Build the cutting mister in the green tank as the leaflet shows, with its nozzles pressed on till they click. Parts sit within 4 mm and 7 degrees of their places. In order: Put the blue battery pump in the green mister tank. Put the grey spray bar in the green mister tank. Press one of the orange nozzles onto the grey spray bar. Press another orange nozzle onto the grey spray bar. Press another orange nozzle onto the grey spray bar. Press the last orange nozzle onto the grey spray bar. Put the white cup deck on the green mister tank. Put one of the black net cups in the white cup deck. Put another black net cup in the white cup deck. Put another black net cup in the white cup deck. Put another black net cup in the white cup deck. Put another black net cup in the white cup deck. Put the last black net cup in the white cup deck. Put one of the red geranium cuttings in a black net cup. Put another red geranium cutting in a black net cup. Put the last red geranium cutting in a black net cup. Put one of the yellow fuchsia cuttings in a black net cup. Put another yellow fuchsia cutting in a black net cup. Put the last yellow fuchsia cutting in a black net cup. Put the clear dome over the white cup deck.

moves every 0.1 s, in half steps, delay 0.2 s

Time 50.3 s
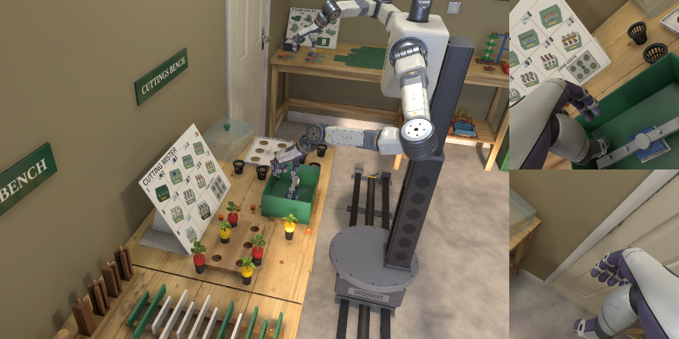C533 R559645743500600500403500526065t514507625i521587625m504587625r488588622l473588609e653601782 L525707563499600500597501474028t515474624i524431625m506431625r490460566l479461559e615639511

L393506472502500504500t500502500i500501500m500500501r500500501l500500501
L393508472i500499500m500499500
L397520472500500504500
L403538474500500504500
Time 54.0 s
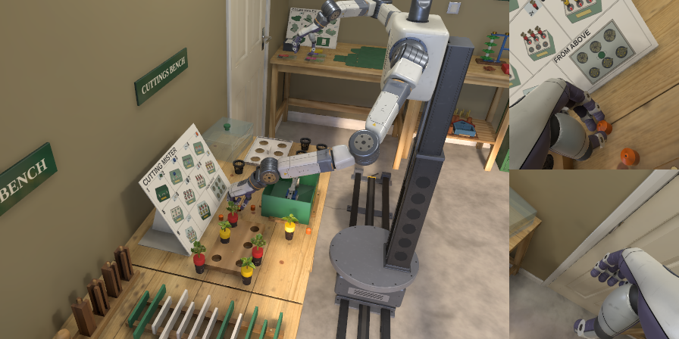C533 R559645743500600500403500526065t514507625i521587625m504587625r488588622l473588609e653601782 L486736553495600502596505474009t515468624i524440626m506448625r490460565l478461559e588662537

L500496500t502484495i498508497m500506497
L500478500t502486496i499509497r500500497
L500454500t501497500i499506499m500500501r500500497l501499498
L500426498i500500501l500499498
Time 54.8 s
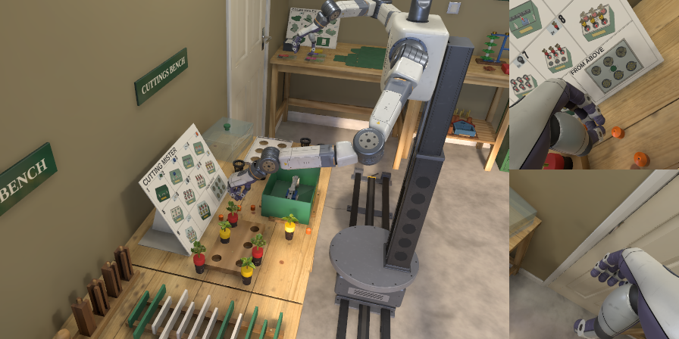C533 R559645743500600500403500526065t514507625i521587625m504587625r488588622l473588609e653601782 L486720553495600501596506474000t516460623i523446625m506451624r490460560l479460555e591655529

L522462512i500503499m500501499
Lt500492497i499505498m500504498r500500499l500500499
L500502502t501485494i498508497m499507496r500500497l501500497
Lt501489496i498506498m499505498
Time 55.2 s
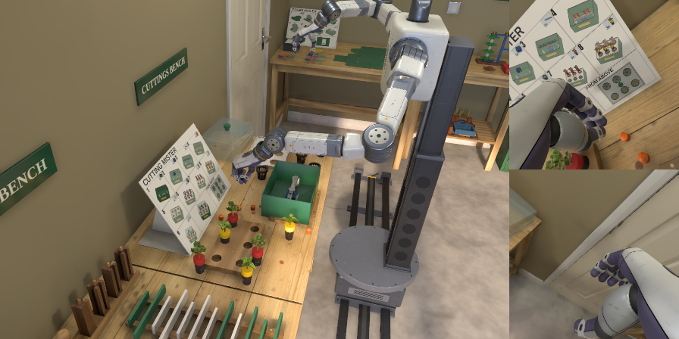C533 R559645743500600500403500526065t514507625i521587625m504587625r488588622l473588609e653601782 L491707555495600501596506474000t515460625i524449625m506450625r490460566l479461560e594650524

Lt500498500i499502500m500501500r500500497l501499497
Lr500500497l500500497
R504498508 L500506500t500498499i500501499m500500499l500500498
R509492532 L494530498t500502499i500496500m500495500r500500501l500500501
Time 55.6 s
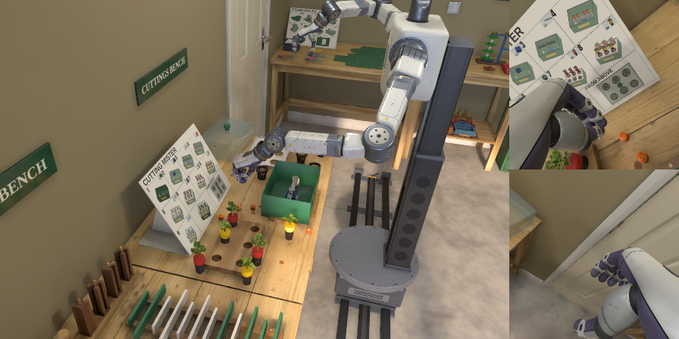C533 R559645743500600500403500526065t514507625i521587625m504587625r488588622l473588609e653601782 L491707556495600502596505474000t515459624i523450626m506451625r490460562l479461556e594650524

R515484562 L488558496t500510500i501488501m500487501l500500503
R520480586 L484582494t500513500i502482501m500483501r500500502l500500503
R524488591 L484586494i501484500r500500502l500500503
R518512568 L488578496t500506500i500492499r500500502
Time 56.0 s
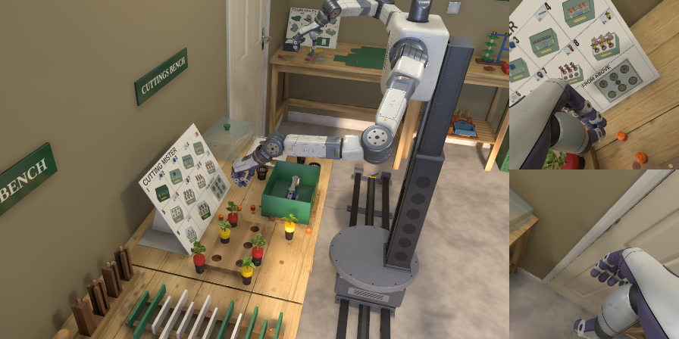C533 R561643751500600500403500526065t515507625i521587625m504587625r488588622l473588609e661602782 L489715555495600502596505474008t515465624i524444627m506442625r490460562l479461557e592655528

R511530538 L494556498r500500502
R504526514 L498532500r500500502
hold
R500502498
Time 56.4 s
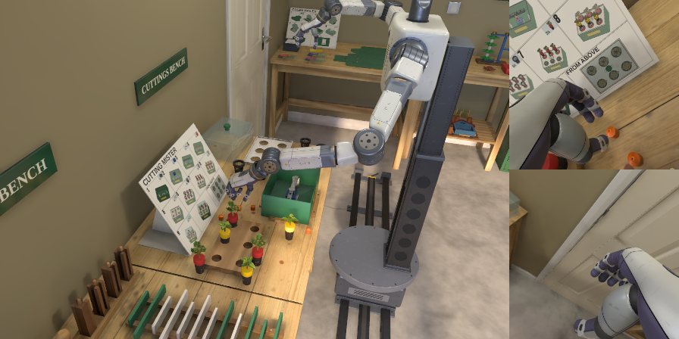C533 R564646763500600500403500526065t514507625i521587625m504587625r488588622l473588609e668605782 L487729554495600502596505474026t515473624i524433626m506433626r491460565l479461559e590660534

hold
hold
L500510500
L500528500
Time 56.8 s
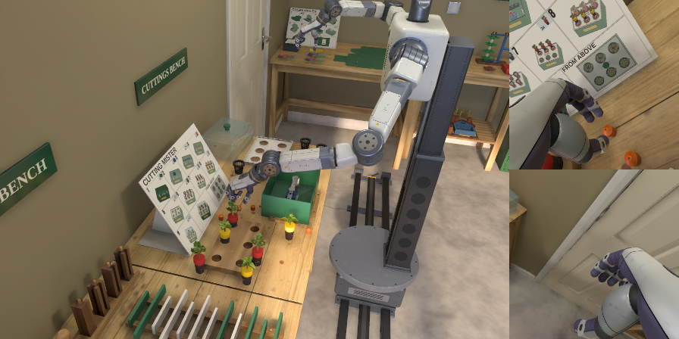C533 R565646763500600500403500526065t515507625i521587625m504587625r488588622l473588609e668605781 L487729554495600502596505474026t515474624i524433625m506433626r491460566l479461559e590660534

L500538500
L498538498498500500500
L498524500
L500512500
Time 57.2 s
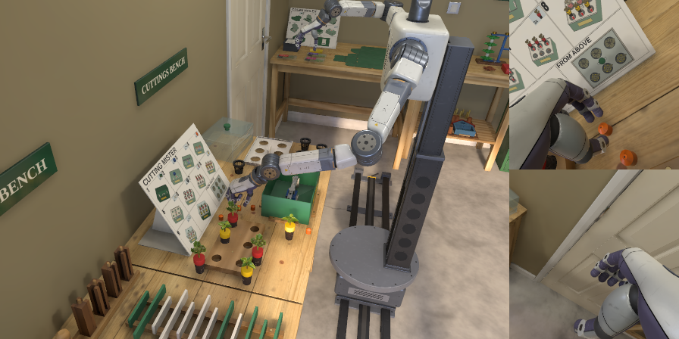C533 R564646763500600500403500526065t514507625i521587625m504587625r488588622l473588609e668605782 L487734554495600502596505474026t515474624i524433625m506433626r491460566l479461559e589662537

hold
Lt500498500i500503500m500503500
L500500500t500495500i500505500m500505500
Li500505500m500506500
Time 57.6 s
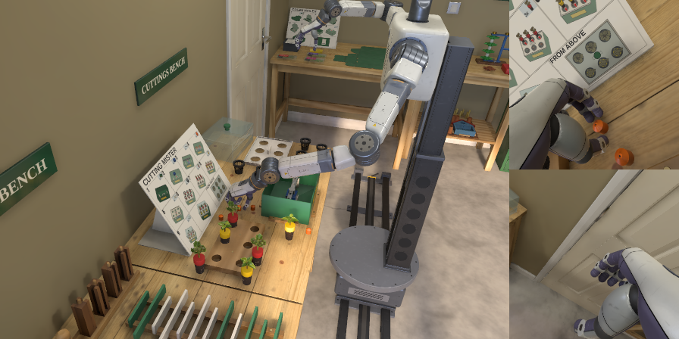C533 R564646763500600500403500526065t514507625i521587625m504587625r488588622l473588609e668605782 L487737554495600501596505474025t515473624i524434625m506433626r491460566l479461559e589662538

Lt500496500i500506500m500506500
Lt500496500i500506500m500506500
Lt500496500i500506500m500506500
Lt500499500i499502500m500501500
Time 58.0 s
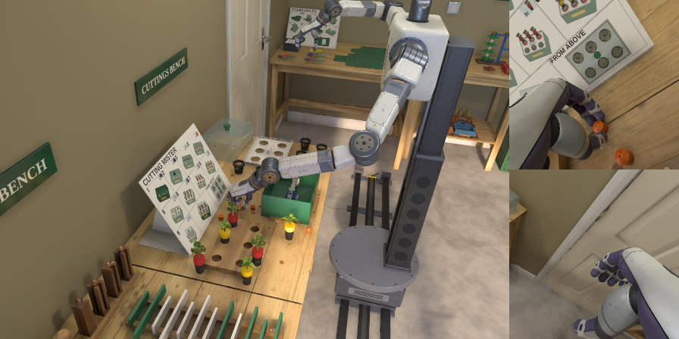C533 R564646763500600500403500526065t514507625i521587625m504587625r488588622l473588609e668605782 L487737554495600501596505474013t515469625i524440626m506441626r491460566l479461559e589662538

Lt501492498i499504499m500503498r500500499
Lt501485495i498506497m500506496r500500497l500500497
Lt502482494i498509497m500508496l501500497
Li498509496r500500497
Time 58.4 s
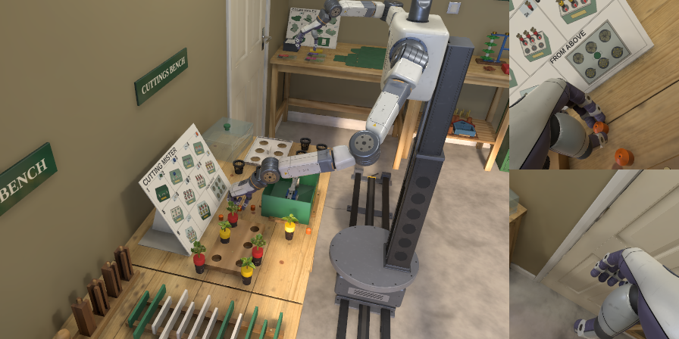C533 R564646763500600500403500526065t514507625i521587625m504587625r488588622l473588609e668605782 L487737554495600501596505474011t515468624i524442626m506442625r491460565l479461559e589662538

L500482500t501483494i498510496m499509496r500500497l501499498
L500454500l500500498
L500420500r499500497l500500498
L502396500m500508497r499500497l500500498
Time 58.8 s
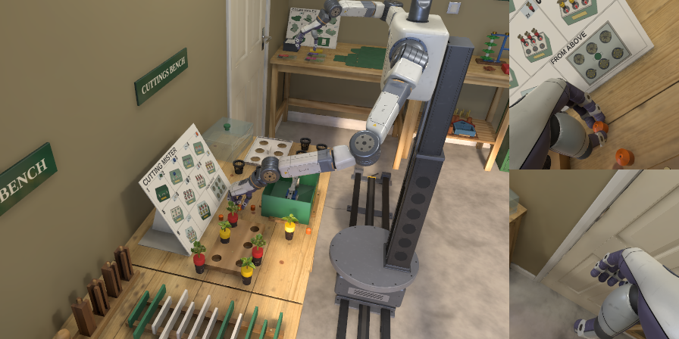C533 R564646763500600500403500526065t515507625i521587625m504587625r488588622l473588609e668605782 L487733554495600501596505474010t515467624i524442625m506443625r491460561l479460555e590661536

L512386506
L526386515r500499498l500499498
L553414531
L579444548
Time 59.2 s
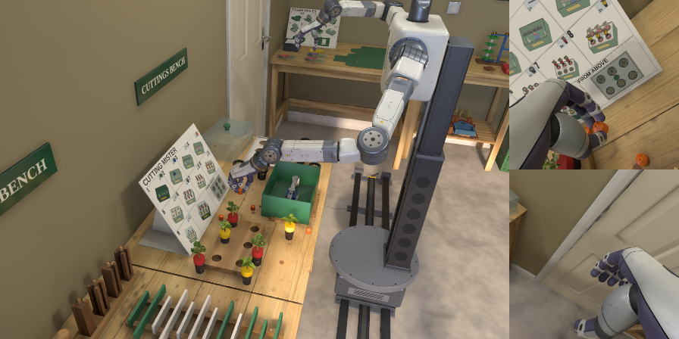C533 R564646763500600500403500526065t514507625i521587625m504587625r488588622l473588609e668605782 L489712556495600500596505474010t515467624i524442625m506443626r490460558l479460553e593653526

L599478558r500499499l500499499
L605494562
L607506562
L605506562r500499499
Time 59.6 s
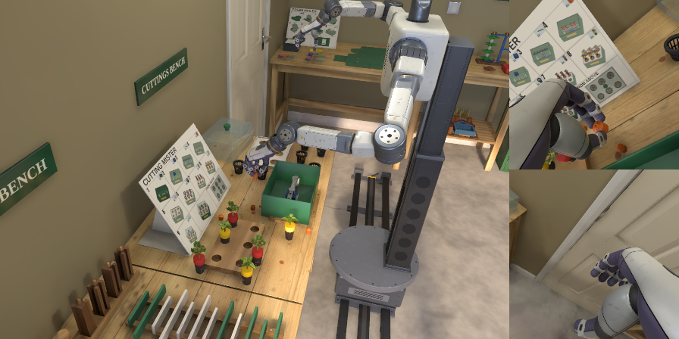C533 R565646763500600500403500526065t514507625i521587625m504587625r488588622l473588609e668605781 L507704566494600500596505474010t515467624i524442625m506443626r490459557l478459551e604647518

L603506562
L605506562
L599522558
L591542552
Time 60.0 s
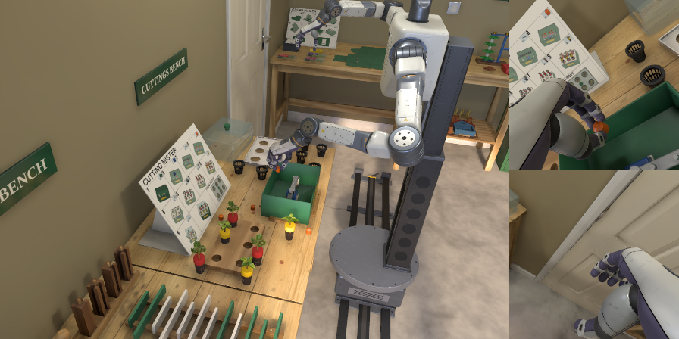C533 R564646763500600500403500526065t514507625i521587625m504587625r488588622l473588609e668605781 L528705578494600500596506474010t515467624i524442625m506443626r490458556l478458551e615648515

L565560539
L534566519
L512552506
hold
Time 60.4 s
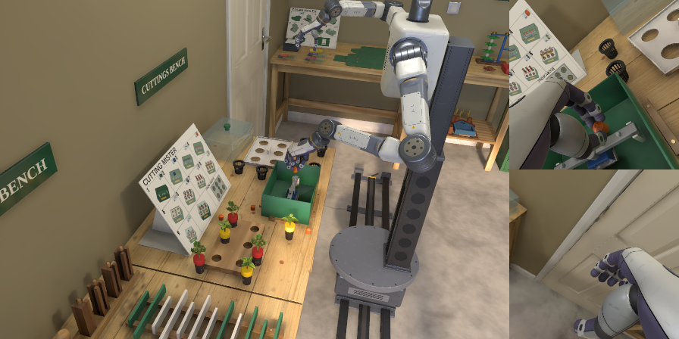C533 R565646763500600500403500526065t514507625i521587625m504587625r488588622l473588609e668605782 L542716586495600501596505474010t515467624i524442625m506443626r490458556l478458551e625657520

hold
L500500500
hold
L498500500t502478492i498511496m499510495r499499500
L496500502500500502500t502476491i498512495m499511494
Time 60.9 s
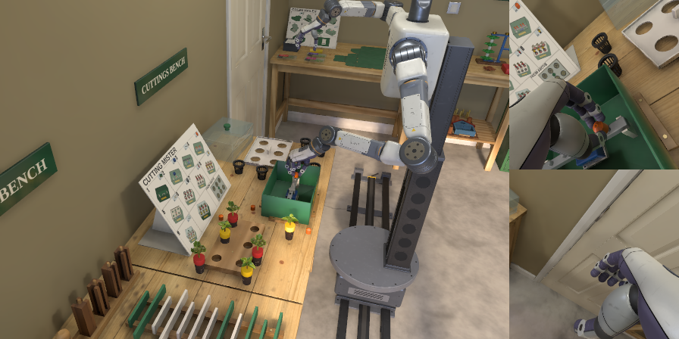C533 R565646763500600500403500526065t514507625i521587625m504587625r488588622l473588609e668605782 L542719586495600501596505474010t515467624i524442625m506443626r490458556l478459551e626658521

L494502502498500504500
L498506502
L500508500t503476491i497512496
L500510500
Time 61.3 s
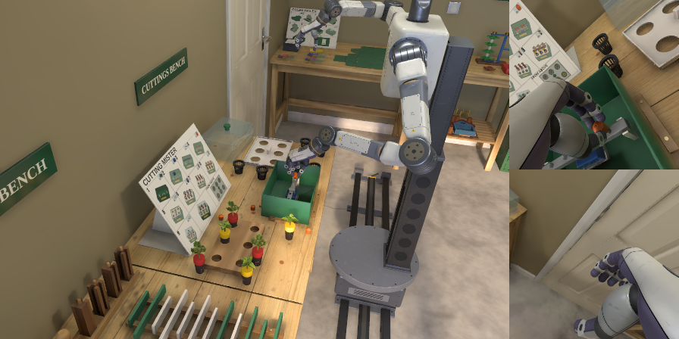C533 R564646763500600500403500526065t515507625i521587625m504587625r488588622l473588609e668605782 L541719586493600500596506474009t515467624i524443625m506443625r490457556l478458551e626659521

L500512500
L500514500
L502514498
L500514496
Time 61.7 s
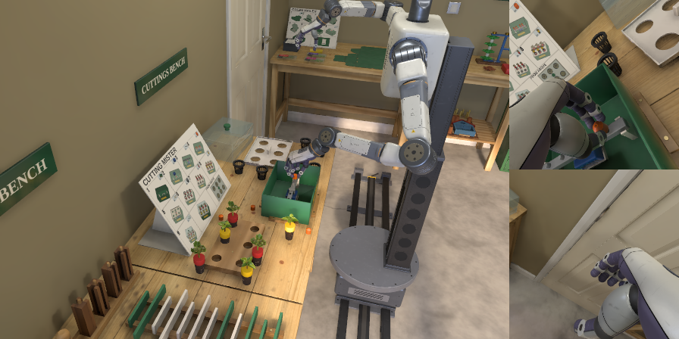C533 R564646763500600500403500526065t515507625i521587625m504587625r488588622l473588609e668605782 L541721586493600500596507474009t515466624i524442626m506444625r489457556l478458551e627660522

L500518496
L500522496
L500526494
L500528494
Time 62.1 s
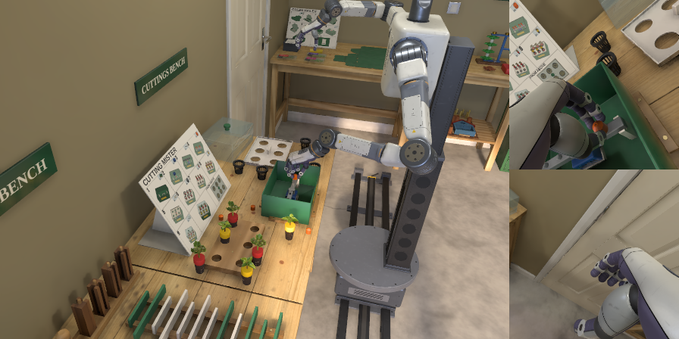C533 R565646763500600500403500526065t514507625i521587625m504587625r488588622l473588609e668604782 L541722586492600500596507474008t515466624i524442626m506444625r489457556l478458551e627661523

L502530494
L500528494498500498500
hold
hold
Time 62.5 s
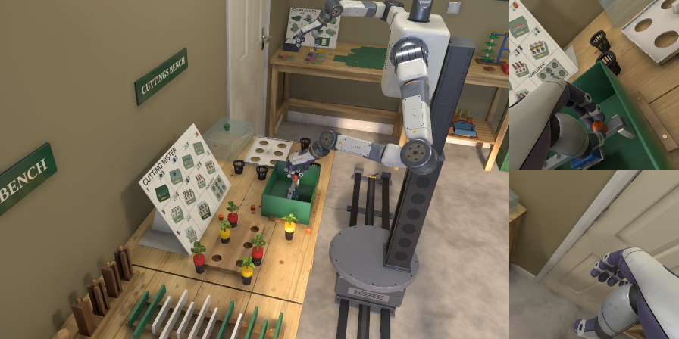C533 R565646763500600500403500526065t515507625i521587625m504587625r488588622l473588609e668605781 L541724586492600500596508474008t515466624i524442626m505444624r489457556l478458551e628661523

L500514496
L500508498
L498502500
L498494500
L498494500
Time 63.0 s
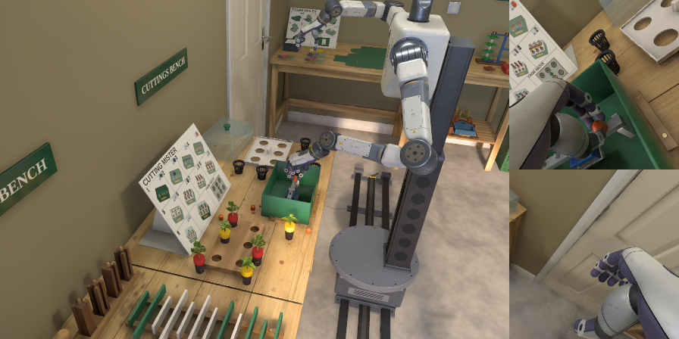C533 R565646763500600500403500526065t514507625i521587625m504587625r488588622l473588609e668605781 L542723586492600500596507473008t515466624i524442626m505444624r489457556l478458551e627661523

hold
hold
L500498500
hold
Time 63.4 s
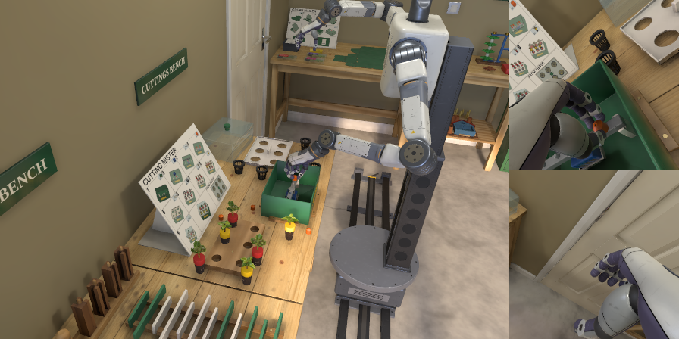C533 R564646763500600500403500526065t514507625i521587625m504587625r488588622l473588609e668605782 L541723586493600500596507474008t515466624i524442626m505444625r489457556l478458551e627661523

hold
hold
L500502500t502478492
L500506500t502484495i498510497m500508497
Lt501495499i499503499m500503499
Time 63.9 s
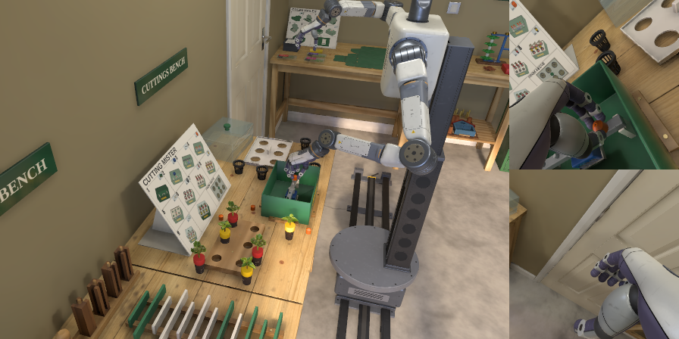C533 R564646763500600500403500526065t514507625i521587625m504587625r488588622l473588609e668605782 L541723586493600499596507474008t515466624i524442626m505444625r489457556l478458551e627661523

Lt500501500i500499500m500499500
Lt500503500i500497500m500497500
Lt500504500i500495500m500495500
Lt500507500i500492499m500491500r500501502l500501501
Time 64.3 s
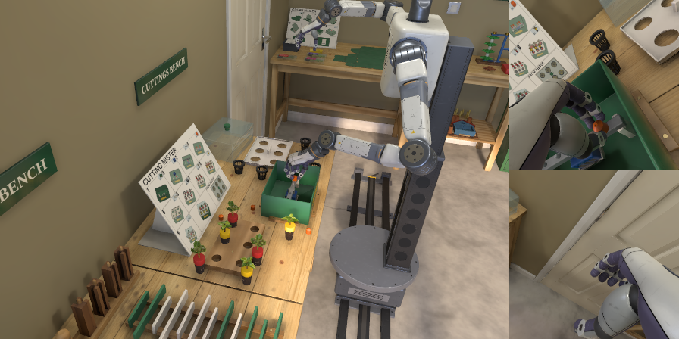C533 R564646763500600500403500526065t514507625i521587625m504587625r488588622l473588609e668605782 L541723586493600499596507474012t515468624i524440626m505442625r489457556l478458551e627661523

Lt500504500i499494499r500502506l501502505
Lt500501500i499498500m501496500r500501504l500501504
L500496500
L500472498i500501500r500500502l500500502
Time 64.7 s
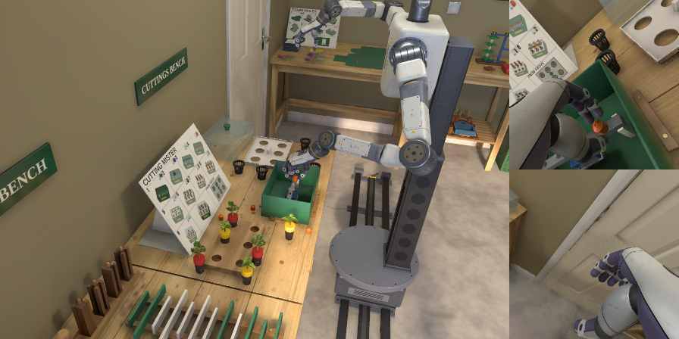C533 R564646763500600500403500526065t514507625i521587625m504587625r488588622l473588609e668605782 L541723586493600499596507474025t515473624i524433625m506434625r490459561l478460555e627661523

L502448488t500501500i500500499m500499500
L507446452498494502500i500499500r500500502
L512460412498488502500i500499500r500500502l501500502
L517472388496486502500r500500502
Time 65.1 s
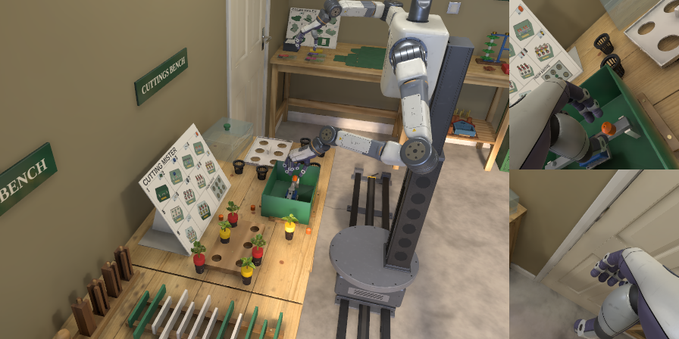C533 R564646763500600500403500526065t514507625i521587625m504587625r488588622l473588609e668605782 L542717584493600499596507474025t515473624i523433625m506433625r490459563l478460557e627658521

L517474384496486502500r500500502
L517476384496486502500l500500501
L515476384496486502500r500501501
L515478382494486502500e572476504
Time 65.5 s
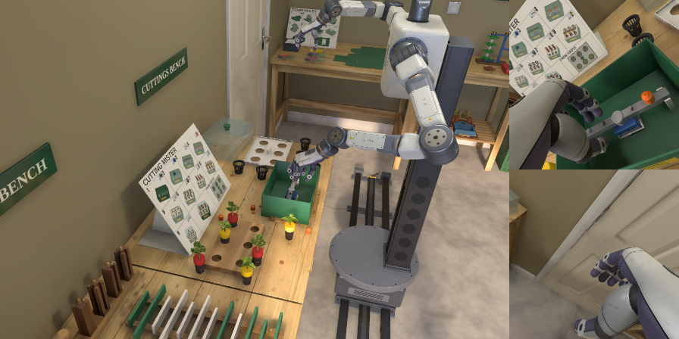C533 R564646763500600500403500526065t514507625i521587625m504587625r488588622l473588609e668605781 L545710560491600496598508484026t515474624i524433625m506433625r490459565l478460559e637640510

L515486382494486504500e582508522
L517510384496486504500e575534534
L516538392496488502500e555548539
L512574420496490502500e529562541
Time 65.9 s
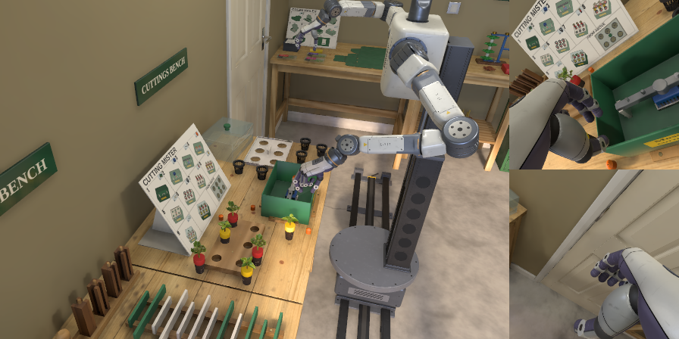C533 R565646763500600500403500526065t514507625i521587625m504587625r488588622l473588609e668605781 L548708536490599492599510493026t515474624i524433625m506433625r490460566l478460559e652638513

L505596448e505558534
L503598476498496500500e491550526
L500576492e488540520
L500542500e494524512
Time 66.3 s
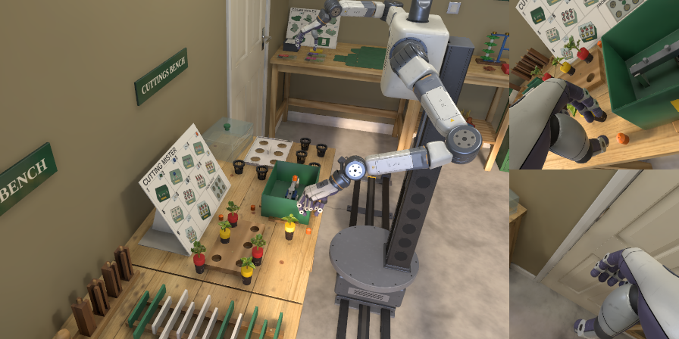C533 R564646763500600500403500526065t514507625i521587625m504587625r488588622l473588609e668604781 L549724524489599490599510498026t515474624i524433625m506433625r490460566l478460559e654649519

L500516500e498510506
hold
hold
L500500500
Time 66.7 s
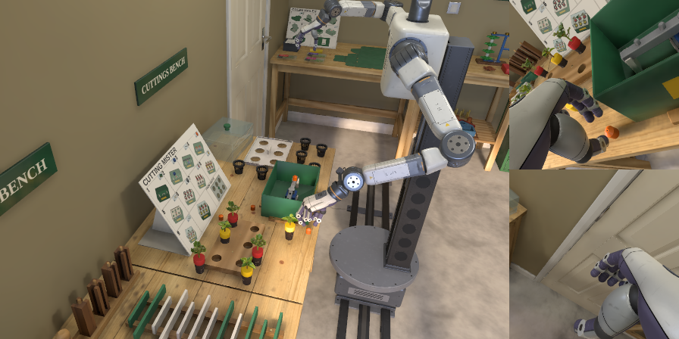C533 R564646763500600500403500526065t514507625i521587625m504587625r488588622l473588609e668604782 L549730524490599490599510498026t515474624i524433625m506433625r490460566l478460559e654652521

L500508500
L502524500
L504534500
L504538500
L500528500
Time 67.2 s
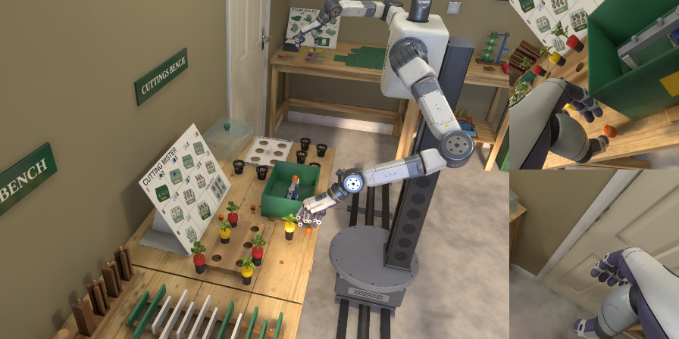C533 R564646763500600500403500526065t514507625i521587625m504587625r488588622l473588609e668605782 L549733524490599490599510498026t515474624i524433625m506433625r490460566l478460559e653654522

L500514500
hold
hold
Lt500495500i500505500m500505500
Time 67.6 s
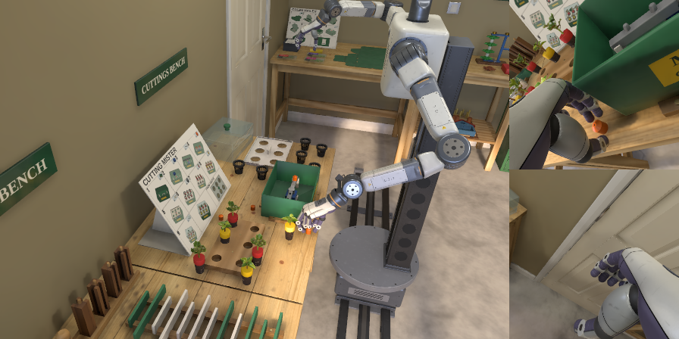C533 R564646763500600500403500526065t514507625i521587625m504587625r488588622l473588609e668605782 L550737524490599490599510499026t515474624i524433625m506433625r490460566l478460559e652656523

hold
Lt500495500i500505500m500505500
Lt500495500i500505500m500505500
Lt500496500i500505500m500505500
Lt500500499i500506500m500505500
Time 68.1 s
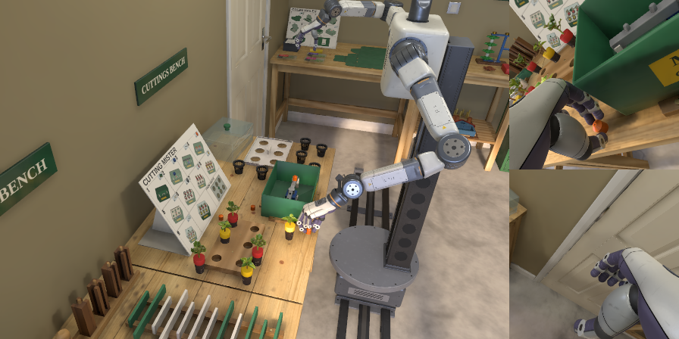C533 R564646763500600500403500526065t515507625i521587625m504587625r488588622l473588609e668605782 L550737524490599490599510499015t515468624i524438625m506438625r490460566l478460559e652655523

Lt500495498i500502499m500502499
Lt501487496i499504498m500503498r500500498l501500498
Lt502481494i499505497m500505496r500500497
Li498507497m499507496l501500497
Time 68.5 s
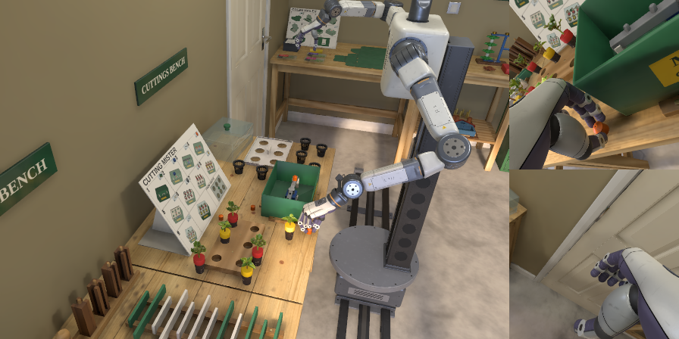C533 R564646763500600500403500526065t515507625i521587625m504587625r488588622l473588609e668605782 L550737524490599490599510498012t515468624i524441626m506441625r490460566l478460559e652655523

L500486500i498508497r500500497
L500462500r500500497l501500498
L500430500l500500498
L500404500r500499497l500500498
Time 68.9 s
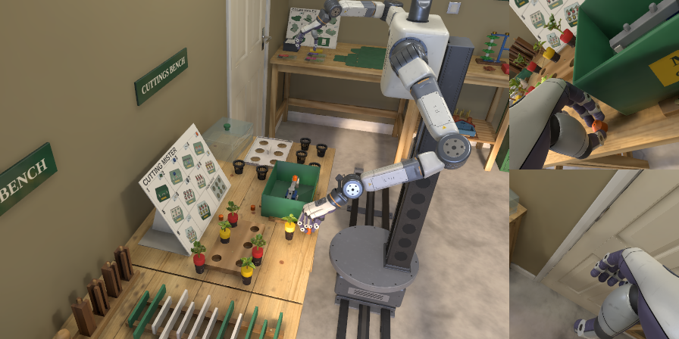C533 R564646763500600500403500526065t514507625i521587625m504587625r488588622l473588609e668605782 L550735524489599490599510498010t515465624i523440625m506441625r490460562l479460556e653654522

L498388510
L495388526500504500500i499509497r500499497l500499498e518468488
L491412554500508500500e510502504
L484448586500512500500e492526512
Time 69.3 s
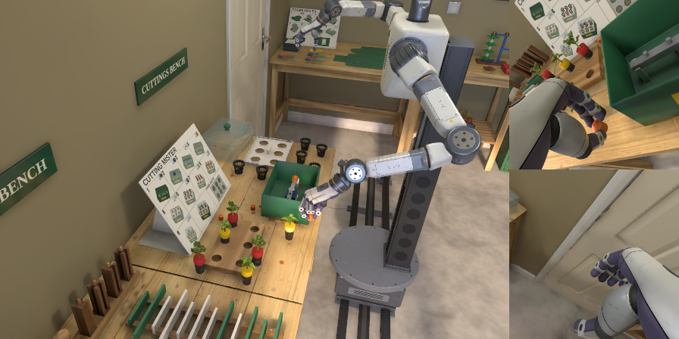C533 R564646763500600500403500526065t514507625i521587625m504587625r488588622l473588609e668605782 L549716525489599490599511498010t515465624i523441625m506441624r490459559l479460554e657645518

L478484608500514500500r500499499l500499498
L475506615500516500500
L477518618500516500500
L477520620500516500500r500499499
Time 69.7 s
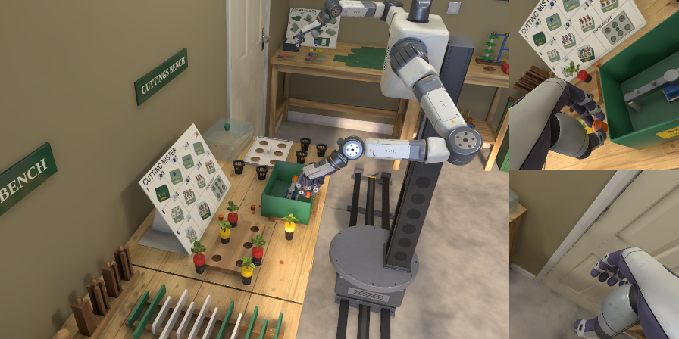C533 R565646763500600500403500526065t514507625i521587625m504587625r488588622l473588609e668605782 L546707542488599491599511490010t515465624i524441625m506441624r490458557l478459551e653652521

L477520616500516500500
L477520618500516500500
L482530598502514500500
L489544564
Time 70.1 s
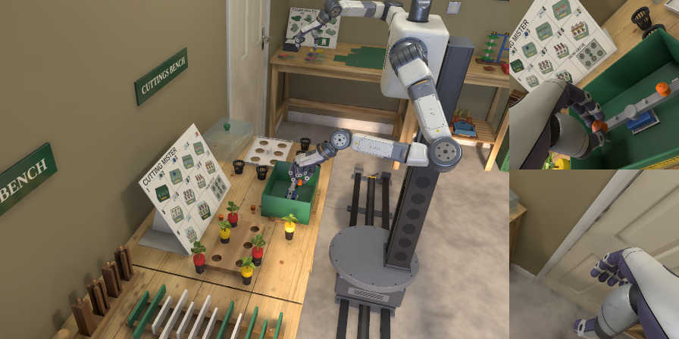C533 R564646763500600500403500526065t515507625i521587625m504587625r488588622l473588609e668605782 L542711566488599491597510479010t515465624i524441625m506441624r490457556l478458551e643664527

L495544528500504500500
L500526508500502500500
hold
hold
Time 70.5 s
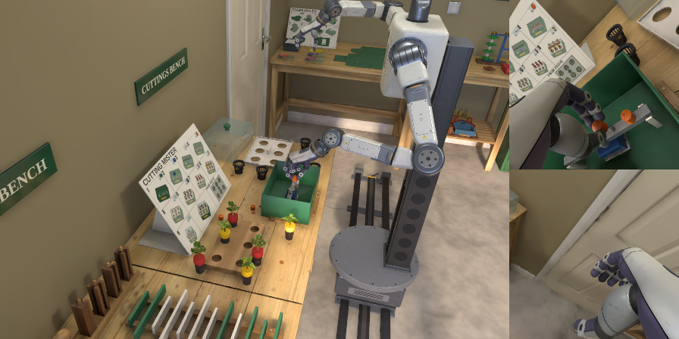C533 R564647763500600500403500526065t514507625i521587625m504587625r488588622l473588609e668605782 L540718578487599492596510474010t515465624i524441625m506441624r490457556l478458551e640670533

hold
L500506502502500502500t502482494i498510497m500508497
L500510502t502479492i497512496m500510496
L500514500t502478492
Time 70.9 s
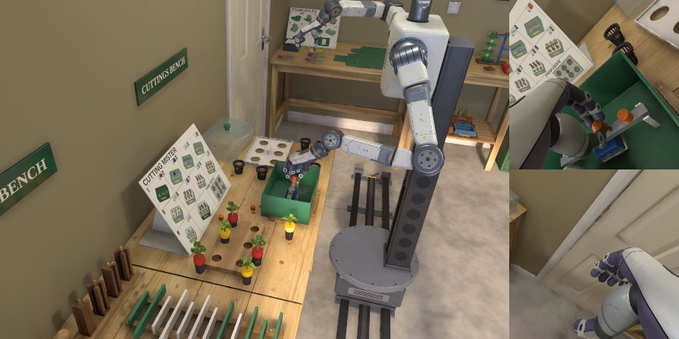C533 R564646763500600500403500526065t514507625i521587625m504587625r488588622l473588609e668605782 L540719577487599492596510474010t515465624i524441625m506441624r490457556l478458551e641670533

L498512500
L500514500i498513495
L500514498
L502516498
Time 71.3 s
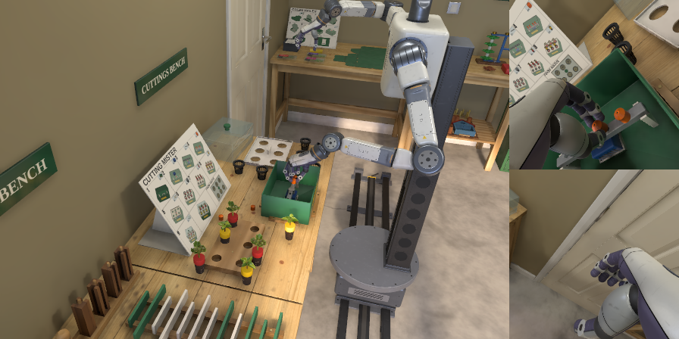C533 R564646763500600500403500526065t514507625i521587625m504587625r488588622l473588609e668605782 L540721578486599493596511474009t515465624i523441625m506441625r490457556l478458551e641671534

L502520496
L502524496
L502528494
L502532494
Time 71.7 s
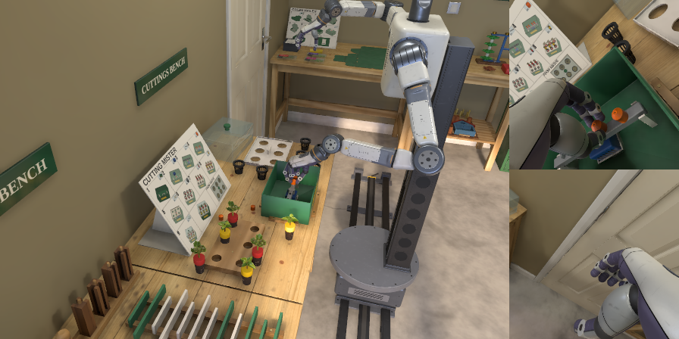C533 R565646763500600500403500526065t514507625i521587625m504587625r488588622l473588609e668604782 L540722578485599493596513474009t514465624i524441625m506441624r490457556l478458551e642671534

L504534494t504477491i498511496m500510496
hold
L502528496
hold
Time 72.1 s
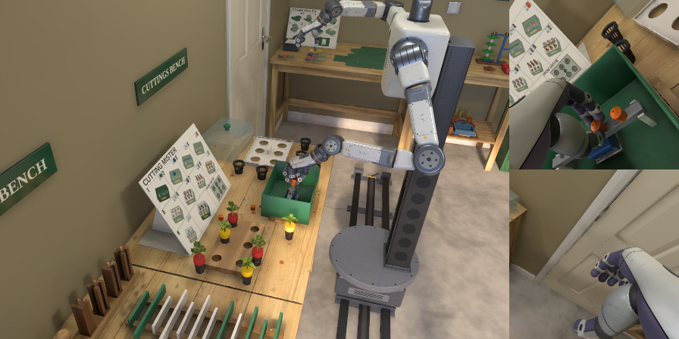C533 R565646764500600500403500526065t515507625i521587625m504587625r488588622l473588609e668605781 L540724578485599493596513474008t514464623i524441625m506441625r490457556l478458551e642671535

hold
L502518496
L500510498
L500502500
L500494500
